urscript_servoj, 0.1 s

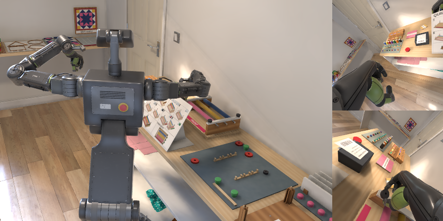R joints 72 52 -75 56 99 -52 -32, 622 -393 930, 0 0 -100, 88 48 0, 12, tips 8 26 125, 18 62 125, 6 44 72, -10 41 64, -21 40 58. L joints 83 73 -49 126 87 -89 37, 400 267 1168, 0 -1 -100, -96 27 0, 16, tips 17 -26 107, 17 -69 108, 6 -44 74, -10 -40 66, -22 -39 60. Torso joints 460. Base. Camera -1486 -201 1857, 90 -3 -44, -1 -100 6
servoj([1.2571, 0.8992, -1.3074, 0.9818, 1.7346, -0.9058, -0.5642]) # right
rq_move(224) # right
set_thumb([0.008, 0.026, 0.125]) # right
set_index([0.018, 0.062, 0.125]) # right
set_middle([0.006, 0.044, 0.072]) # right
set_ring([-0.010, 0.041, 0.064]) # right
set_little([-0.021, 0.040, 0.058]) # right
servoj([1.4495, 1.2685, -0.8553, 2.2025, 1.5103, -1.5541, 0.6378]) # left
rq_move(214) # left
set_thumb([0.017, -0.026, 0.107]) # left
set_index([0.017, -0.069, 0.108]) # left
set_middle([0.006, -0.044, 0.074]) # left
set_ring([-0.010, -0.040, 0.066]) # left
set_little([-0.022, -0.039, 0.060]) # left
set_torso([0.460])
set_base([0.000, 0.000, 0.0000])

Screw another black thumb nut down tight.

servoj([1.2581, 0.8997, -1.3084, 0.9842, 1.7328, -0.9056, -0.5607]) # right
rq_move(254) # right
set_thumb([0.015, 0.030, 0.124]) # right
set_index([0.016, 0.061, 0.125]) # right
rq_move(213) # left
set_little([-0.021, -0.039, 0.059]) # left
set_base([0.000, 0.000, 0.0001])
